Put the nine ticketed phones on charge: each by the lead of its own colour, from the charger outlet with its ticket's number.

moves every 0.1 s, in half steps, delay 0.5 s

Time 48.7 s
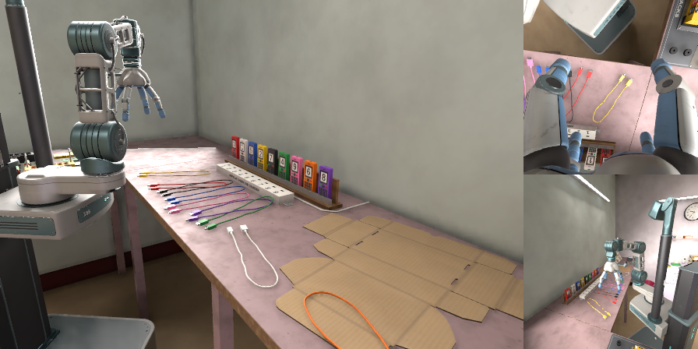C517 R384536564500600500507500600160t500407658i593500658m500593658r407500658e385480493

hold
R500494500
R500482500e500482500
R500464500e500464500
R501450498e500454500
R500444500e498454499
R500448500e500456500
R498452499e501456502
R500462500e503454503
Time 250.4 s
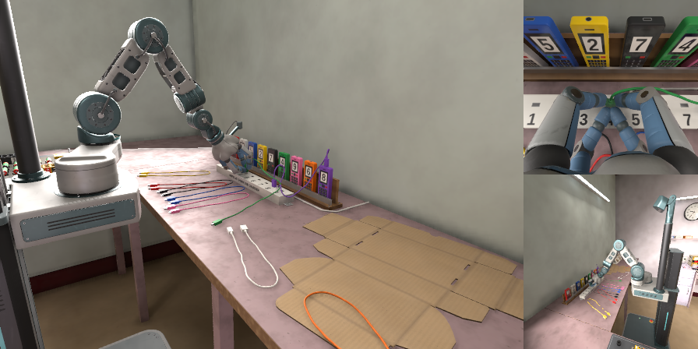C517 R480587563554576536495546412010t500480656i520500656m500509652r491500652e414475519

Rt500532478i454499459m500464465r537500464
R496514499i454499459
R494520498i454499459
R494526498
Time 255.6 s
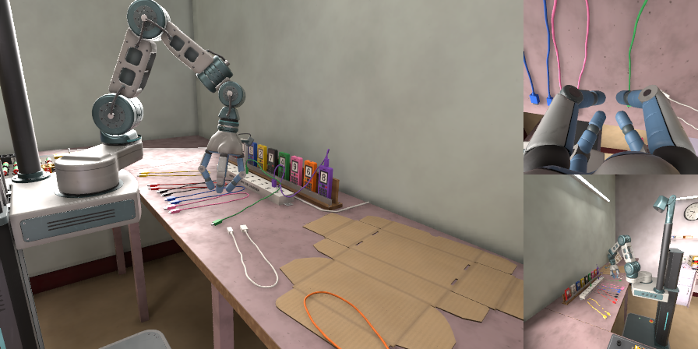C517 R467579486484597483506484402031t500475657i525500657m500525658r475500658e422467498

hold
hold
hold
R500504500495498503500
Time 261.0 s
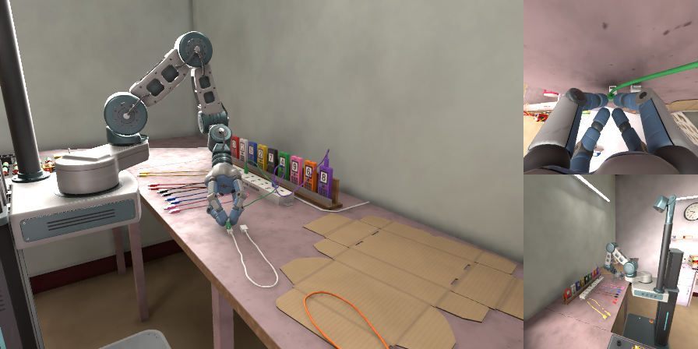C517 R475590458517564425579446472015t500481657i519500657m500516656r485500656e446484515

R501518498
R500512500
hold
hold
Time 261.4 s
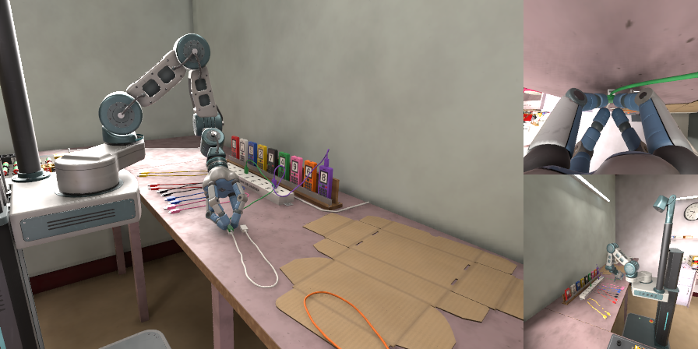C517 R476592457525564427582446481015t500482657i518500657m500516656r485500656e445485514

Rt500510495i487500494m500488494r512500494
R499508498502500501500t500520488i472500483m500473482r527500482
R499500498504500501500t500530479i459500467m500462468r538500467
R501486498508502502500t500530479i458500466
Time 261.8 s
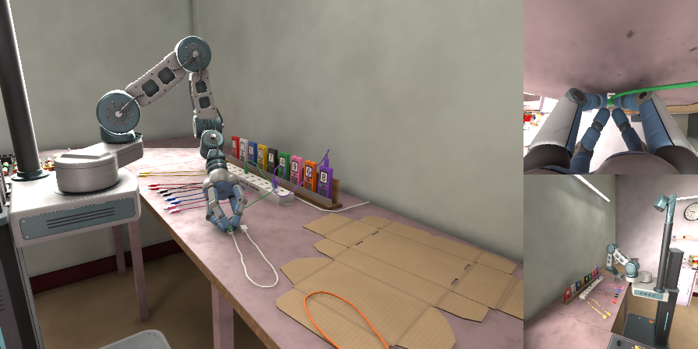C517 R476594457526564427582446481015t500482657i518500656m500516656r485500656e446487515

R504464501513504506500m500467471r533500471
R506448508519506508500t500524484i464500473m500472478r527500478e444428458
R512444522525514508500t500520489i471500481m500479485r521500485e435434459
R518444539527520506500t500520488i469500480m500478484r522500484
R525446549529524507500t500523486i465500475m500474480r526500480
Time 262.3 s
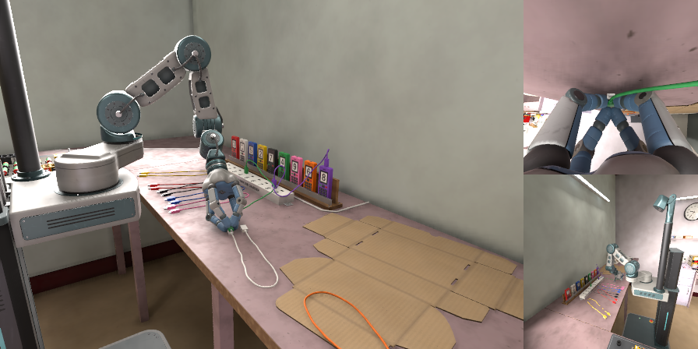C517 R476594457526565429582446480007t500483656i517500656m500509652r492500653e446486514

R526448554529526507500t500527482i462500470m500470475r530500475
R524450558530528505500t500529480i458500466m500467471r533500471
R523450557530528503500
R523450557530528503500
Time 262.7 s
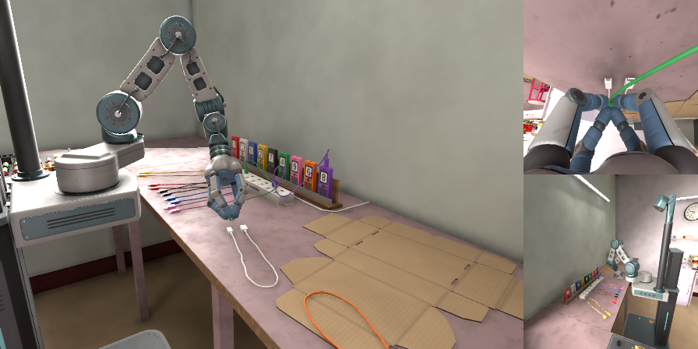C517 R477585460519575436583453469006t500483656i517500656m500509652r492500652e436474507

R521452556531528501500
R523452557530528499500
R521452556530528497500
R520454558530528497500
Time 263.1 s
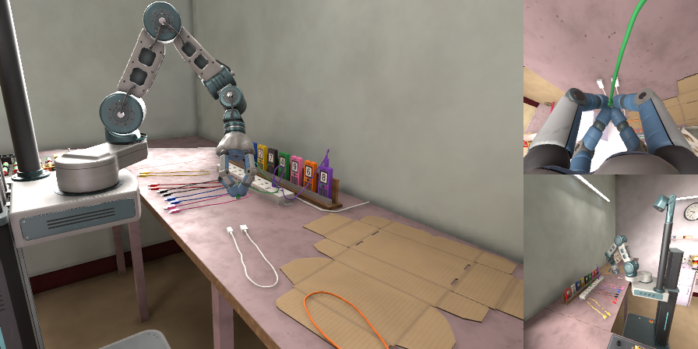C517 R481574471506587451577465446006t500484656i517500656m500509652r493500652e429467503

R521454556531528495500
R521462556531528493500
R518472558530528492500
R518486560530528490500
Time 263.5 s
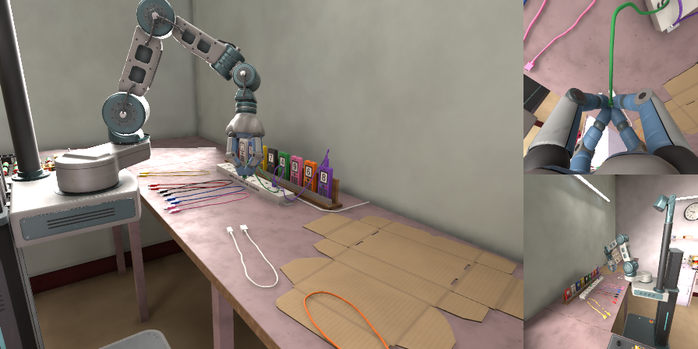C517 R485564484498596471564479426006t500484656i516500656m500509652r493500652e426465500

R519496562531528488500
R517504562529528488500
R517506562527526485500
R516506563528526483500
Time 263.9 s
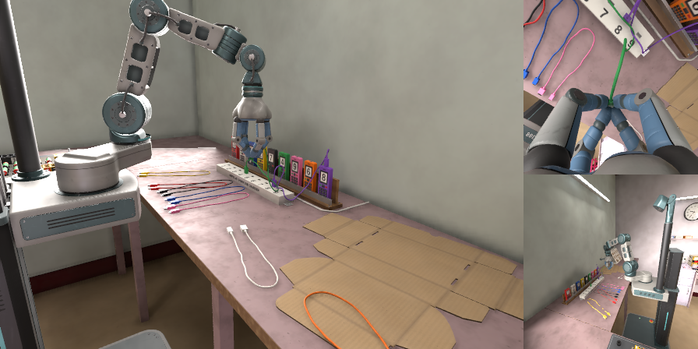C517 R490554496499600493548494412006t500484656i516500656m500509652r493500652e423463497

R518506564528528483500
R518506564526528483500
R518508564525528480500
R516506565523528480500
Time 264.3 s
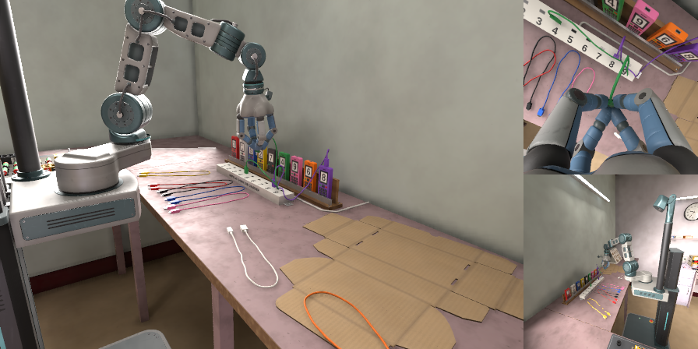C517 R494553509507599512529509405006t500484656i516500656m500509652r493500652e422463495

R516506565521528477500
R518506564520526477500
R515506561519524479500
R511506547513518483500
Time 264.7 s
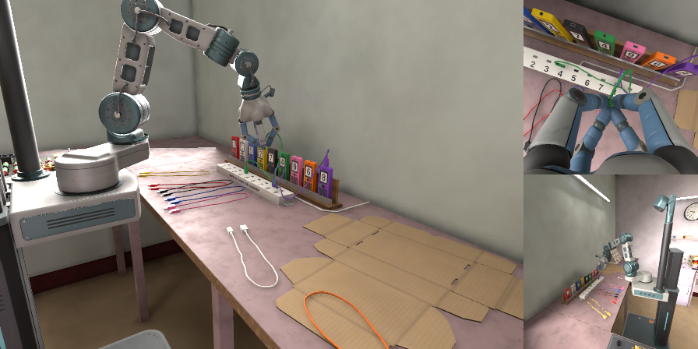C517 R498554523523594527513525404006t500484656i516500656m500509652r493500652e419463496

R508504530508514488500
R504502514
R500502506502502499500t500524485i464499473m500472478r527500478
Rt500519489i470499480m500479485r520500485
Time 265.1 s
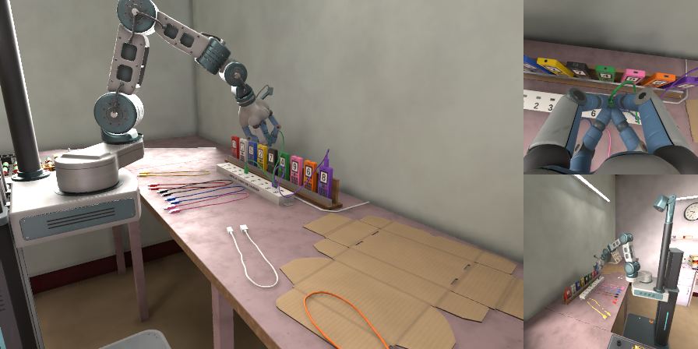C517 R502555537543584534500538408006t500484656i516500656m500509652r493500652e415463500

Rt500514493i478499487m500486491r513500491
Rt500513494i480499489m500488493r511500493
R502502501t500514492i478499487m500486491r513500491
R509504505t500516491i477499486m500484490r515500490
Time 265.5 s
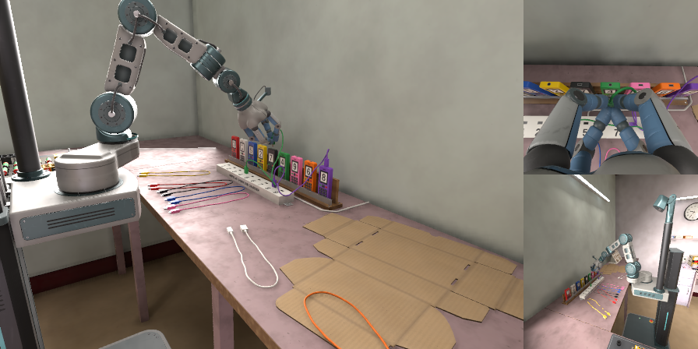C517 R504555544553577535494544411006t500484656i516500656m500509652r493500652e413464502

R518508510i476499486
R530514519498498499500i476499486
R541518525498496499500i476499486
R540520527i476499486
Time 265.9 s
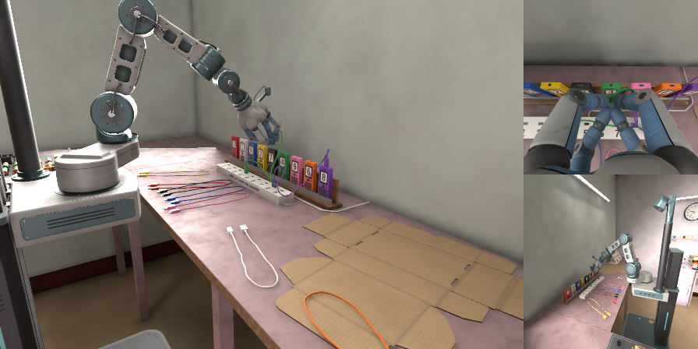C517 R504555544553577536494545411008t500483656i517500656m500510653r492500653e414464502

R532520520501498498500t500518490i473499483m500481487r518500487
R517518512m500482488r518500488
R507516504t500516492i476500486m500484490r515500490
R502514499i476500485
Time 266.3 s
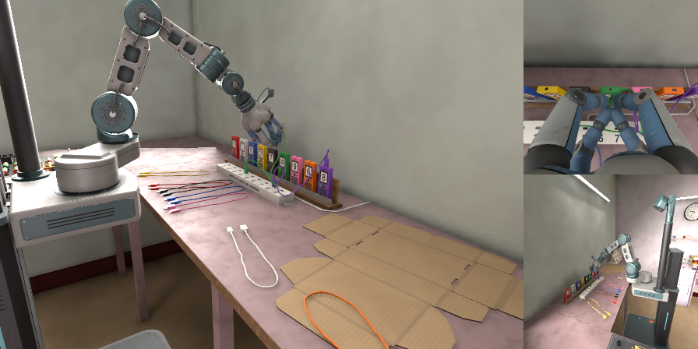C517 R508557546553577535495545411008t500483656i517500656m500510653r492500653e418465504

R499516498
R498516499t500518490i473500483m500481488r518500488
R500514500t500522487i468500478m500476483r523500483
Rt500525484i464500473m500472478r527500478
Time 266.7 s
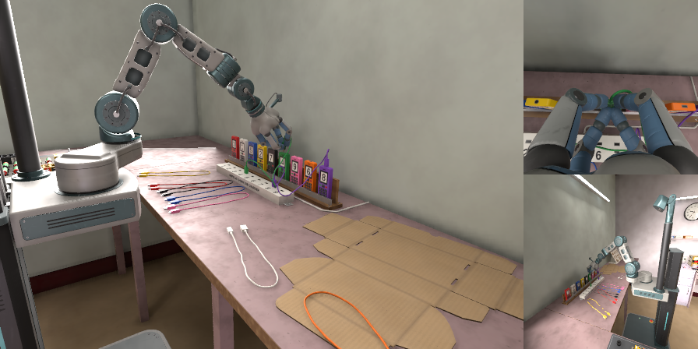C517 R514562551553577536496544410008t500483656i517500656m500510653r492500652e426468506

R498512499t500528481i460500468m500468473r531500473
Rt500531478i456500462m500465468r534500468
Rt500533475i453500457m500462463r537500463
R499512498r537500464
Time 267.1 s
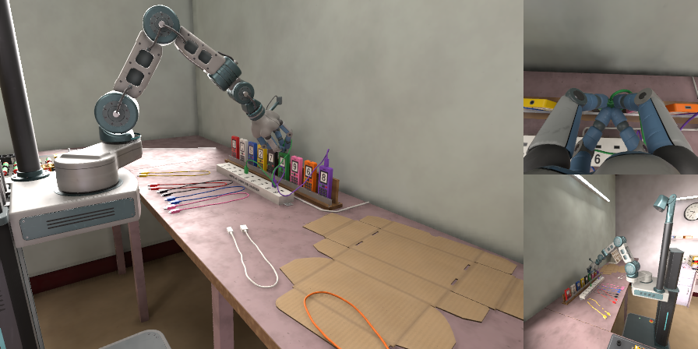C517 R515563551554576536497545411008t500483656i517500656m500510653r492500652e427469507

R495518496
R493524496
R495524496
R498516499
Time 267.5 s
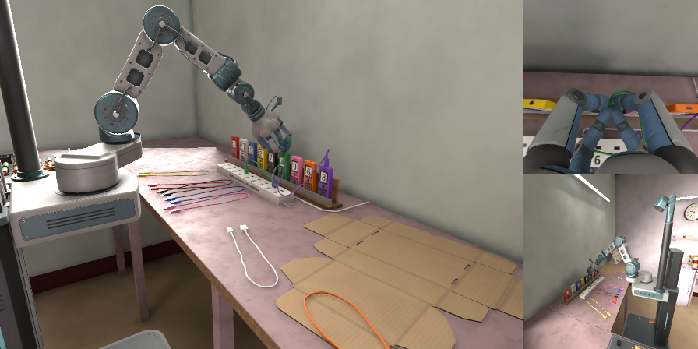C517 R515564551554576537497545411006t500484655i516500656m500509652r493500652e427469507

R499516498
hold
hold
R497518497
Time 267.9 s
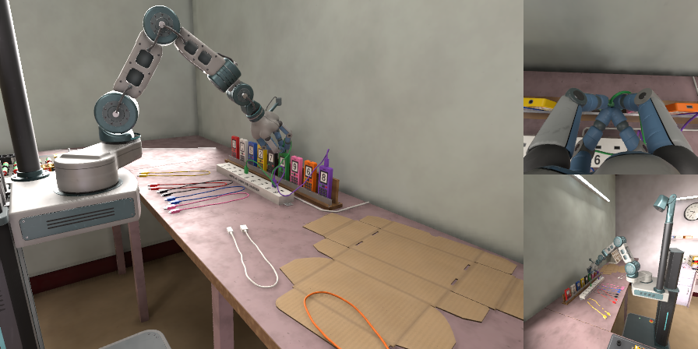C517 R514565550554576537497545411006t500484655i516500656m500509652r493500652e427470507

hold
hold
R497522497
R497526497
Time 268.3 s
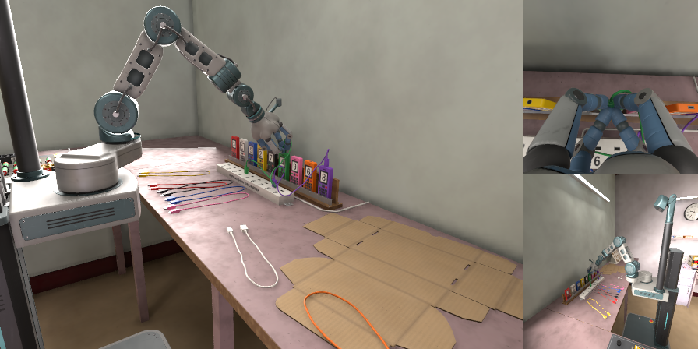C517 R515565551554575537498545411006t500484655i516500656m500509652r493500652e428470507

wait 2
R497518497
R499508498
R499502498
R499496498
R499494498
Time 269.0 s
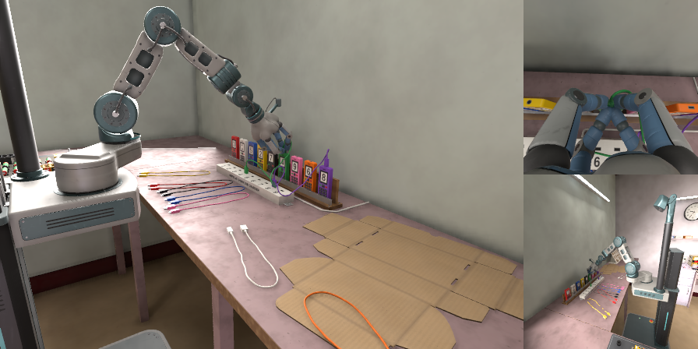C517 R515565551555575537498546411006t500484655i516500656m500509652r493500652e428470507

hold
hold
R499500498t500529479i457500462m500465468r533500469
R499504498t500516491i474500482m500482487r516500488
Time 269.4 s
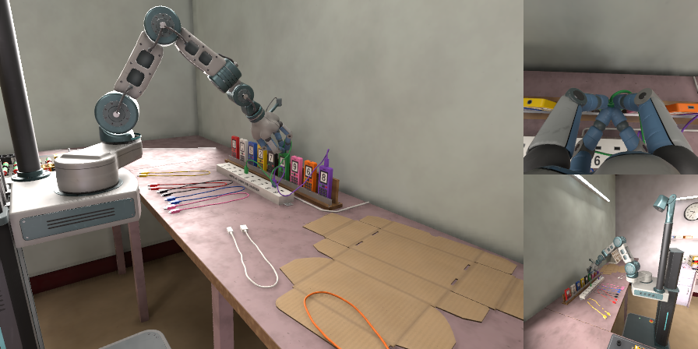C517 R515565551554576537497545411006t500484655i516500656m500509652r493500652e428470507

R499506498t500498500i499500498m500507502r491500502
R497504497t500491502i509500502m500516505r482500506
R493500496t500491502i510500502
R488496492t500492502i509500502
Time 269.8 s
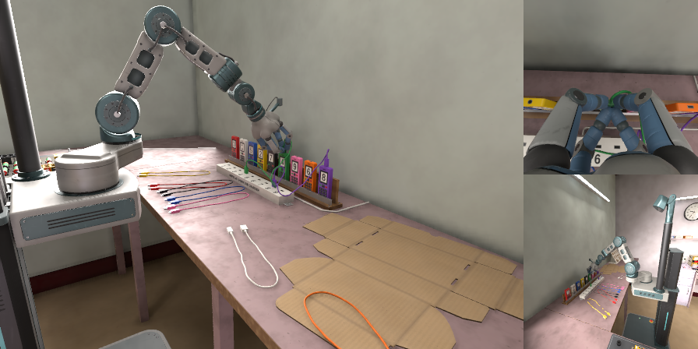C517 R515565551553577536497544410006t500484655i516500656m500509652r493500652e427469507

R476486482t500496501i507500501
R464478474499500502500t500500501i503500500
R450472466498500506500t500501500i499500500
R437474458495500509500t500502500i497500500
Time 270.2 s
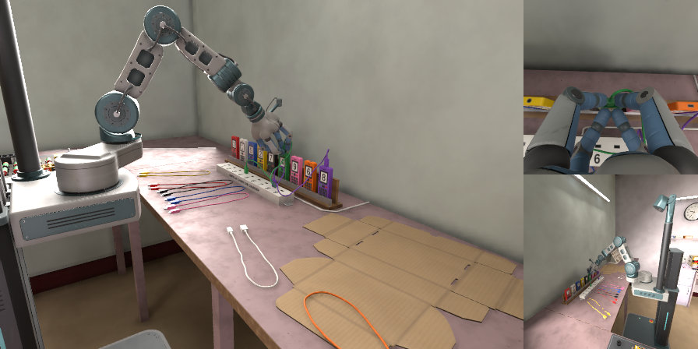C517 R514565550553577536497545411020t500478656i521500656m500517655r483500655e428469507

R427482453488500517500
R419492450484500526500
R418500448481500530500
R416502445478500533500
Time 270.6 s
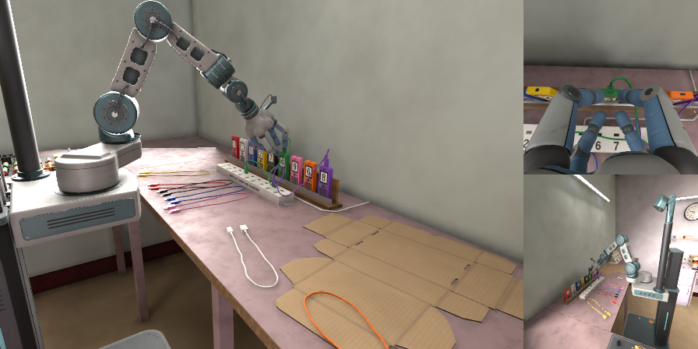C517 R508562546553577536496544410032t500473658i528500658m500525657r475500658e422467505

R414504445475500534500
R416506447475500534500
R416510447478500533500
R416514447478500533500
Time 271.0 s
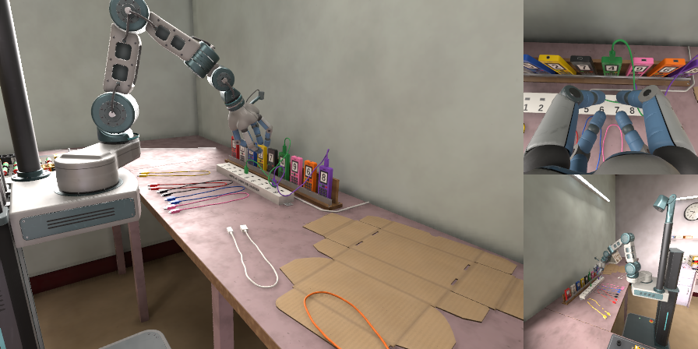C517 R492558536542586529491536407031t500475658i526500658m500525657r475500658e409462501

R418524448477500535500
R417534450475500534500
R419542450476500532500e512506514
R417546450478500533500
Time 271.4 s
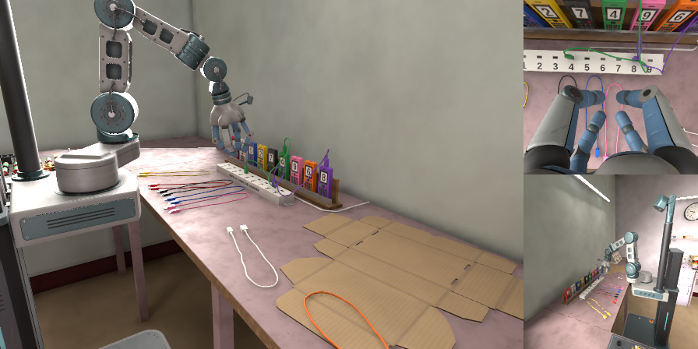C517 R473560524520597514485517403031t500475658i525500658m500525657r475500658e401460499

R417550450478500533500
R423550452476500532500
R424546454478498531500
R429542458481498528500
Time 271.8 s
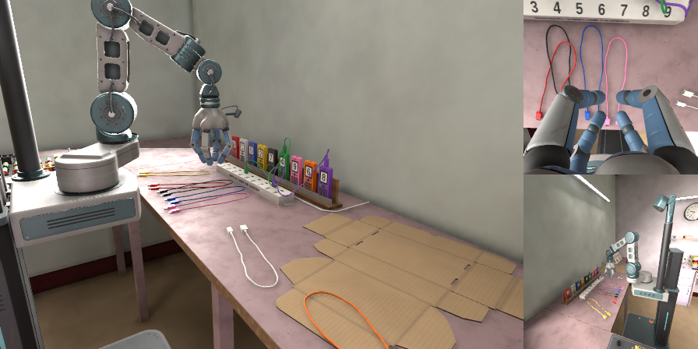C517 R455565513497600498483497401031t500475658i525500658m500525657r475500658e398460499

R447532467485500521500e528520517
R467520479490500514500e517516513
R482510490
R497504495498500501500
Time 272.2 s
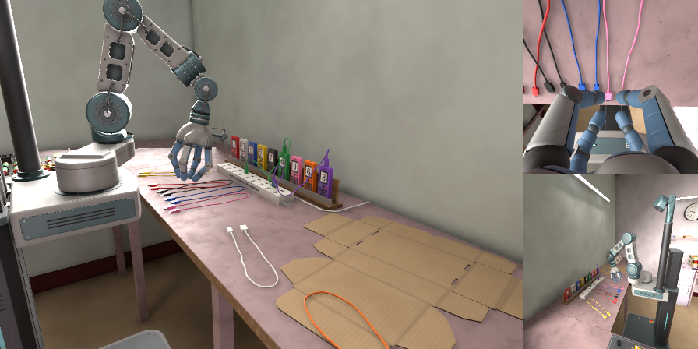C517 R438576502474595482486478403031t500475658i525500658m500525657r475500658e404462502

R502500499
hold
R500500500e492510498
R500508500497500503500e507516504
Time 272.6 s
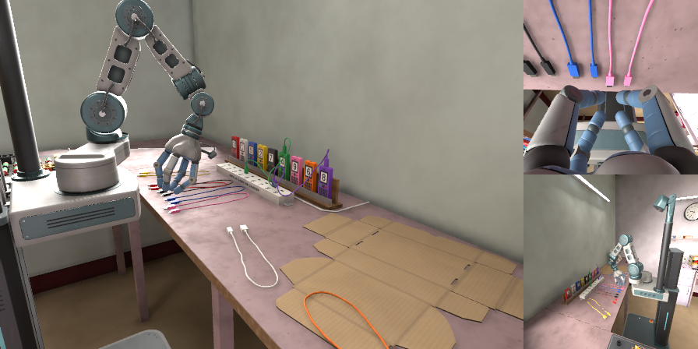C517 R427581495462589473490467406031t500475658i525500658m500525657r475500658e410465505

R499518502493502508500e531522514
R501532504489504516500
R501542504488504519500
R501540504491502516500
